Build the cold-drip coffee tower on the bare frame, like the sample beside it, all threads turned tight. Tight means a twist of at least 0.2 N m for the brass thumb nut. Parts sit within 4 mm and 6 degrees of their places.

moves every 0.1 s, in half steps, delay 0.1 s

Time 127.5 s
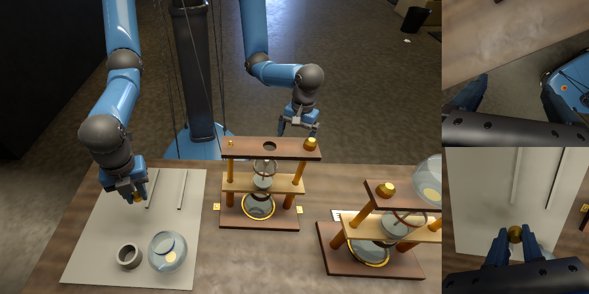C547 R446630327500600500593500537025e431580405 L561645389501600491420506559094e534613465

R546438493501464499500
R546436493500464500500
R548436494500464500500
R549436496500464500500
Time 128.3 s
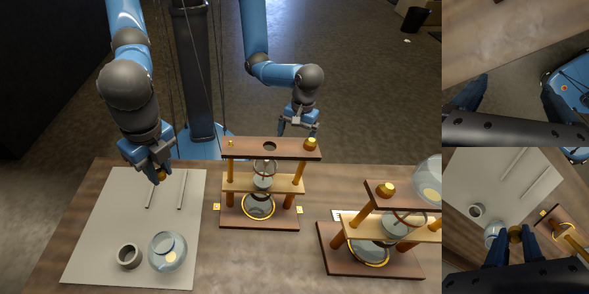C547 R469602325500600500559500581025e444562398 L561645389501600491420506559094e534613465

R570436511500464500500
R573442517499464499500
R571452520499464499500
R566466522500464500500
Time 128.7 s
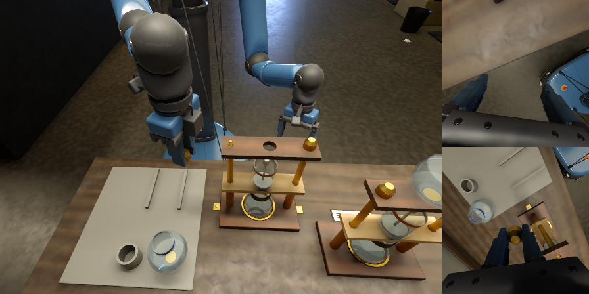C547 R484590328500600500534500594025e453553398 L561645389501600491420506559094e534613465

R561476522500464500500
R557486524500464500500
R553494525500464500500
R548502524500464500500
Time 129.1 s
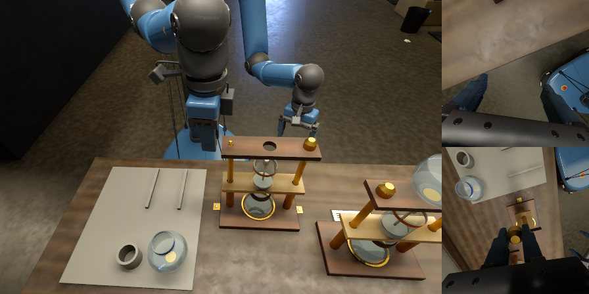C547 R496586332500600500510500599025e458549400 L561645389501600491420506559094e534613465

R542504522500468497500
R534506519500474497500
R519504512500486500500
hold
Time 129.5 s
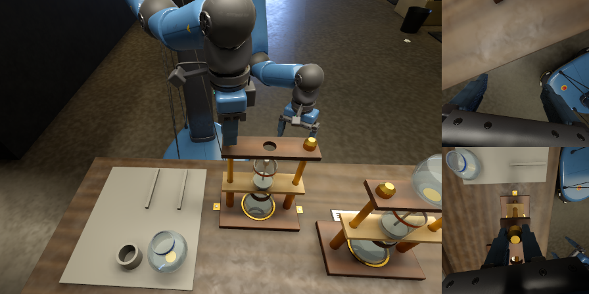C547 R505588337501600500488500599025e464549403 L561645389501600491420506559094e534613465

R499498501500500500500
hold
hold
R500504497
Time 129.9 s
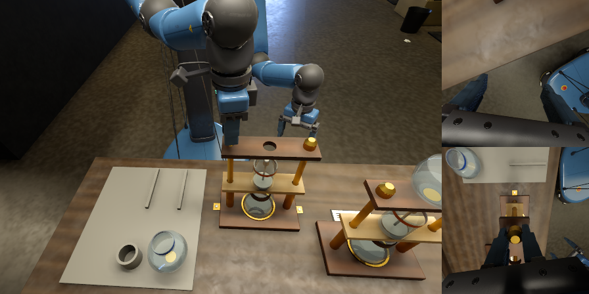C547 R504588337501600500487500599025e464549403 L561645389501600491420506559094e534613465

R501510496
R501512499
R500510500
R500510500
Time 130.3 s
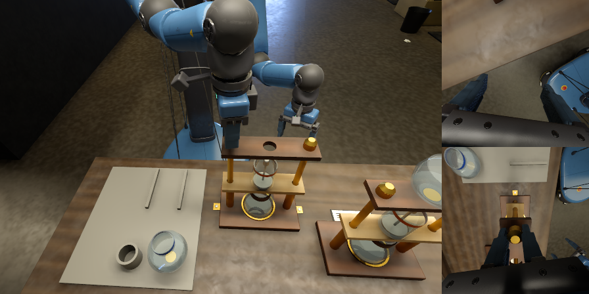C547 R505590336501600500488500599025e463549403 L561645389501600491420506559094e534613465

R500510500
hold
R500502500500506500500
R500502500500544500500
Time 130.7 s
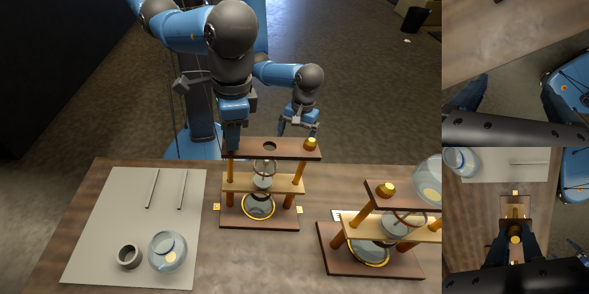C547 R505591336500600500489500599025e463549403 L561645389501600491420506559094e534613465

R500502500500586500500
R500502500500604500500
R499502501500606500500
R499502501500608500500
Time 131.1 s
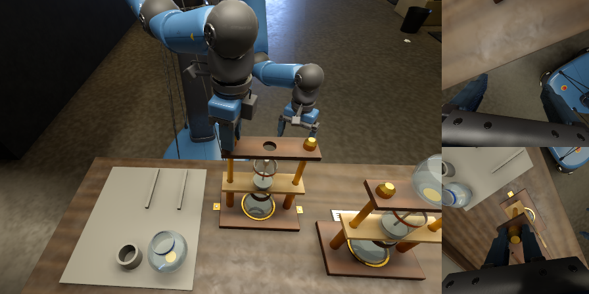C547 R505591336501600500557500582025e463550403 L561645389501600491420506559094e534613465

R499502501501608501500
R499502501501606501500
R500502500500606500500
R500502500500608500500
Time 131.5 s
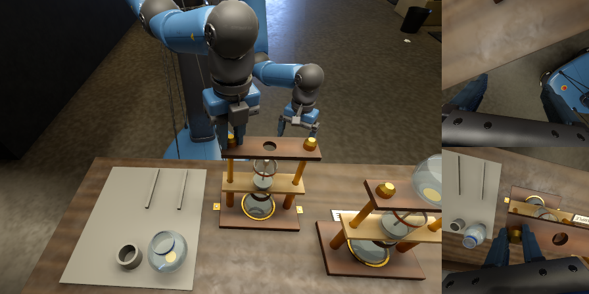C547 R505591336500600500599500515025e464549403 L561645389501600491420506559094e534613465

R500502500500608500500
R500502500500608500500
R500502500500608500500
R500502500500606500500
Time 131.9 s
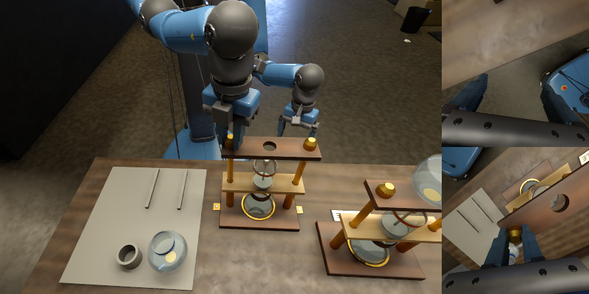C547 R505591336500600500578500438025e464549403 L561645389501600491420506559094e534613465

R500502500500606500500
R500502500500608500500
R500502500500608500500
R500502500500606500500
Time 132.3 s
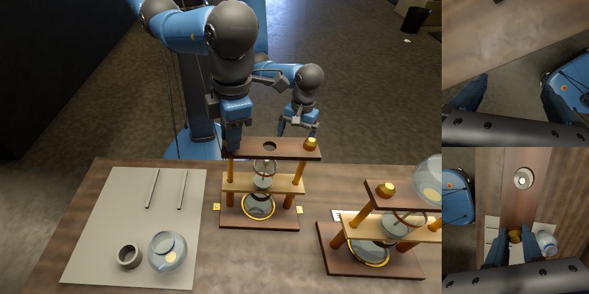C547 R505591336500600500508500400025e464549403 L561645389501600491420506559094e534613465

R500502500500608500500
R500502500500608500500
R500502500500600500500
R500502500500562500500
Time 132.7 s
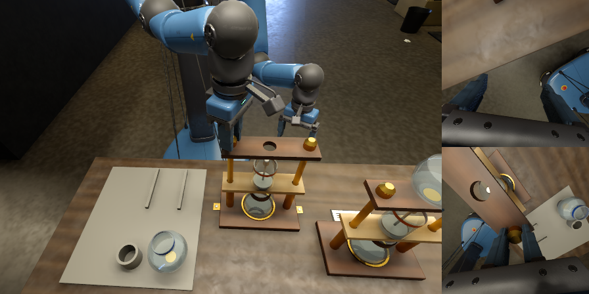C547 R505591336500600500435500424025e464549403 L561645389501600491420506559094e534613465

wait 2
R500502500500500500500
hold
R500502500500500500510
R500502500500502500508
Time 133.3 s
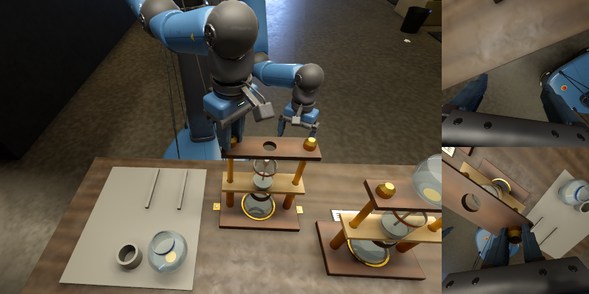C547 R505591336500600500428500431025e464549403 L561645389501600491420506559094e534613465

R500502500500496500500
R500502500500456500500
R500500500500412500500
R500498500500392500500
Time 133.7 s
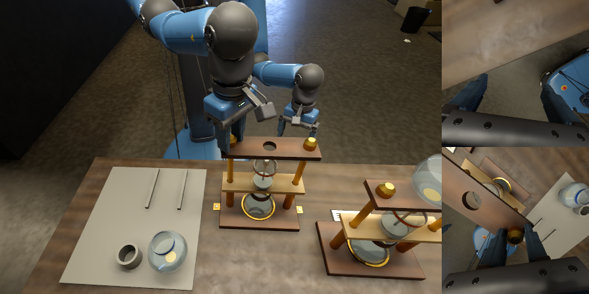C547 R505592336500600500445500417033e463550403 L561645389501600491420506559094e534613465

R500498500500390500500
R500498500500390500500
R500498500500390500500
R500498500501390499500
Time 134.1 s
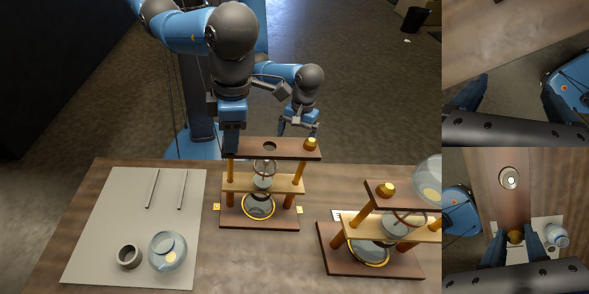C547 R505592336500600500524500403033e464549403 L561645389501600491420506559094e534613465

R499500501501390499500
R499500501500390500500
R500500500500390500500
R500498500500390500500
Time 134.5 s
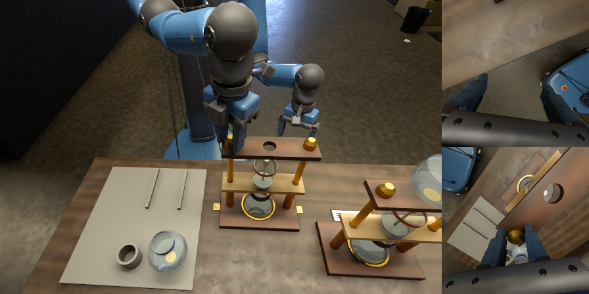C547 R505592336500600500583500444033e463549403 L561645389501600491420506559094e534613465

R500498500499390499500
R500500500500390500500
R499500501500390500500
R500498503500390500500
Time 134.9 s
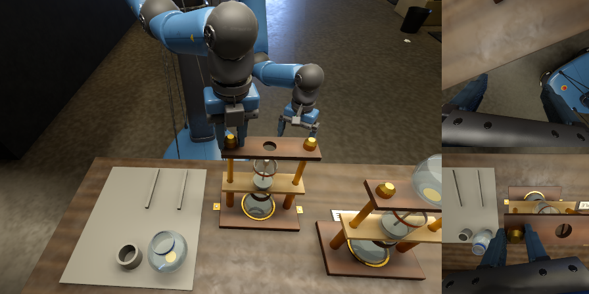C547 R505592336500600500594500534033e463549403 L561645389501600491420506559094e534613465

R500500500500390500500
R500500500500390500500
R499500501500390500500
R499498501500390500500
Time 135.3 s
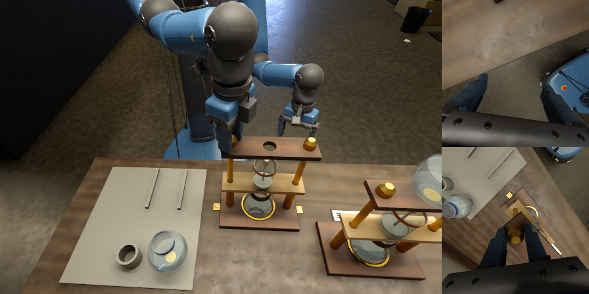C547 R505592336500600500537500593033e463550403 L561645389501600491420506559094e534613465

R500498500500390500500
R500500500500390500500
R500500500500396500481
R500500500500432500500
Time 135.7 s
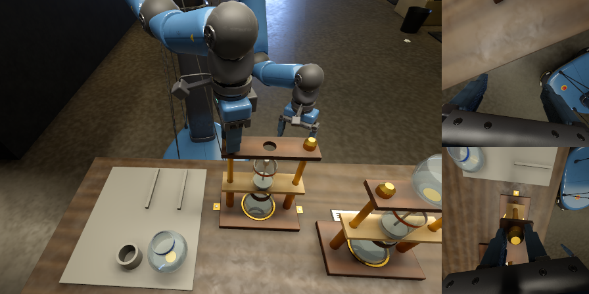C547 R505592336500600500466500594033e463549403 L561645389501600491420506559094e534613465

R500498500500480500500
R500498500500540500500
R500498500500588500500
R500498500500608500500
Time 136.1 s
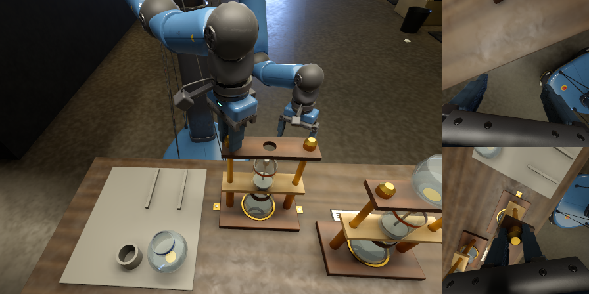C547 R505592336500600500459500591025e463549403 L561645389501600491420506559094e534613465

R500498500500610500500
R500498500500610500500
R500498500500610500500
R500498500500610500500
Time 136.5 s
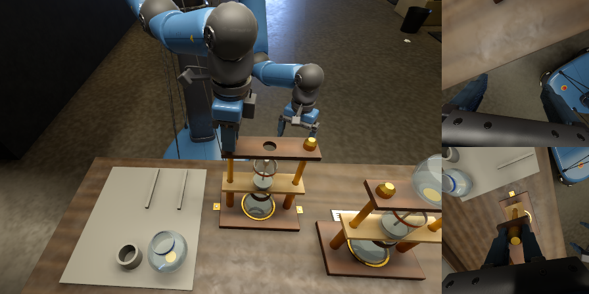C547 R505592336500600500531500595025e463550403 L561645389501600491420506559094e534613465

R500498500500610500500
R500498500500610500500
R500498500500610500500
R500498500500610500500
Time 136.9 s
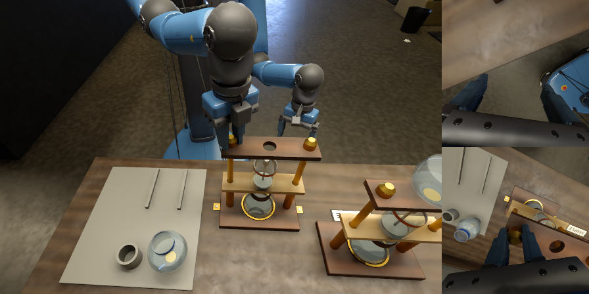C547 R505592336501600500595499531025e463550403 L561645389501600491420506559094e534613465

R500498500501610501500
R499498499501610501500
R499498499500610500500
R499498499500612500500
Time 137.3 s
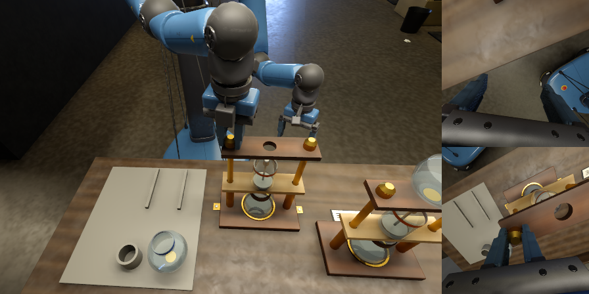C547 R505592336501600500587500451025e463550403 L561645389501600491420506559094e534613465

R499498499500612500500
R499498499499610501500
R499496499500610500500
R499496499500610500500
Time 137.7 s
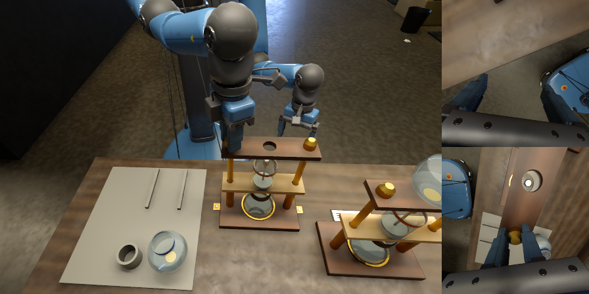C547 R505592336500600500522500402025e463550403 L562645389501600491420506559094e534613465

R497496500500610500500
R497496500500610500500
R499496501501604501500
R499496501501564501500
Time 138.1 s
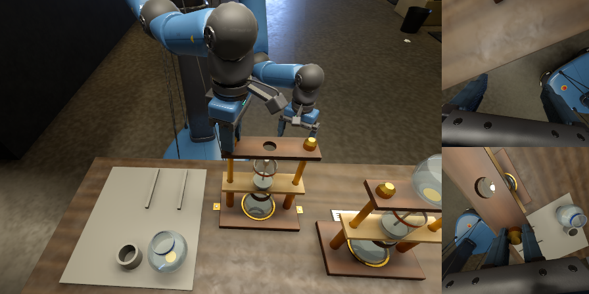C547 R505592336501600500451500413025e463550403 L562645389501600491420506559094e534613465

R499496501500522500500
hold
hold
R499496501500502500510
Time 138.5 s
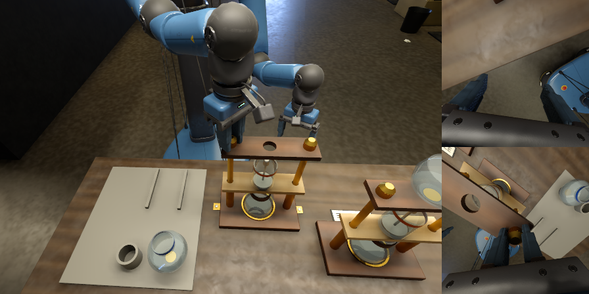C547 R505592336500600500428500431025e463550403 L562645389501600491420506559094e534613465

R499496501500498500508
R499496501500458500500
R499498501500414500500
R499502501500394500500
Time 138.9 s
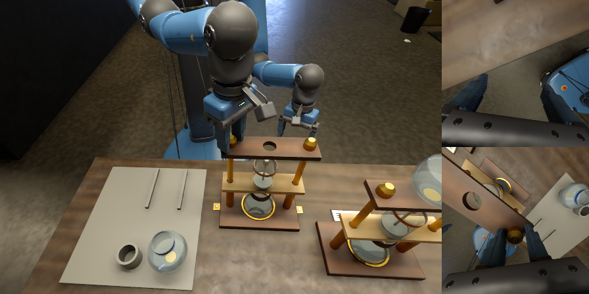C547 R505591336500600500445500417035e463550403 L561645389501600491420506559094e534613465

R500502500500390500500
R500500500500388500500
R500498500500390500500
R499498501500390500500
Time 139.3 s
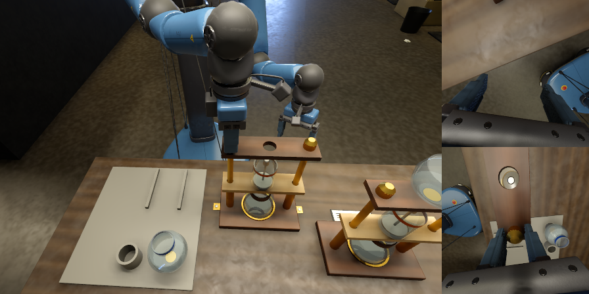C547 R505592336500600500525500403033e463549403 L561645389501600491420506559094e534613465

R500500503500390500500
R501500501500390500500
R500500500500390500500
R500498500500390500500
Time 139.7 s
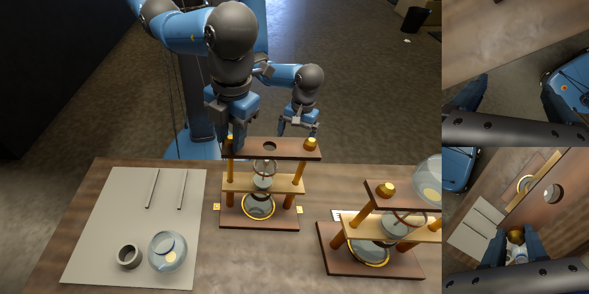C547 R505592336500600500588500453033e463550403 L561645389501600491420506559094e534613465

R500500500500390500500
R500500500500390500500
R499498501500390500500
R499498501500390500500
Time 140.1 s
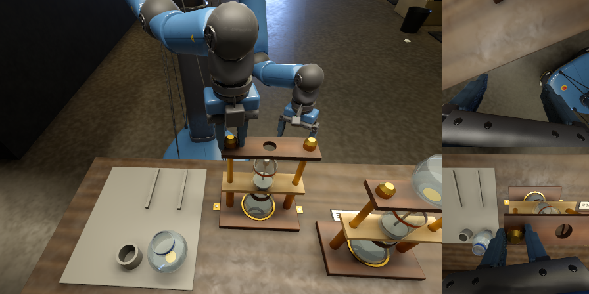C547 R505592336500600500594500534033e463550403 L561645389501600491420506559094e534613465

R500500500500390500500
R500500500500390500500
R500498500500390500500
R500498500500390500500
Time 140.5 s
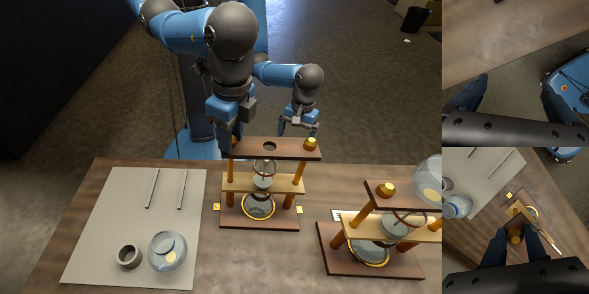C547 R505592336500600500538500593033e463549403 L561645389501600491420506559094e534613465

R500498500500390500500
R499500501500390500500
R499500501500396500481
R500500500500432500500
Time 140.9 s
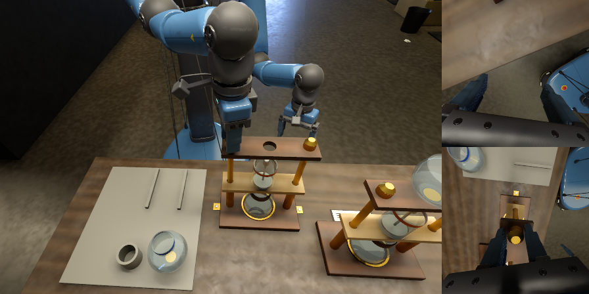C547 R505592336500600500457500590033e463549403 L561645389501600491420506559094e534613465

R500498500500480500500
R500498500500540500500
R500498500500588500500
R500498500500606500500
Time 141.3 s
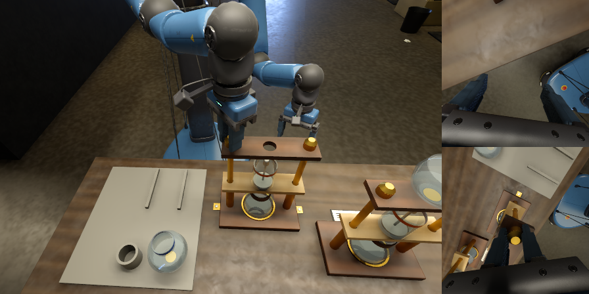C547 R505592336500600500459500591025e463549403 L561645389501600491420506559094e534613465

R500498500500610500500
R500498500500612500500
R500498500500610500500
R500498500500610500500
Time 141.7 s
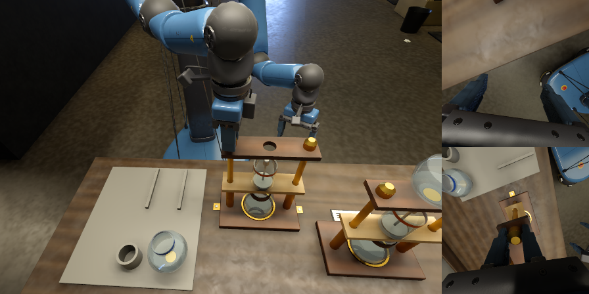C547 R505592336500600500531500595025e463549403 L561645389501600491420506559094e534613465

R500498500500610500500
R500498500500610500500
R500498500500610500500
R500498500500610500500
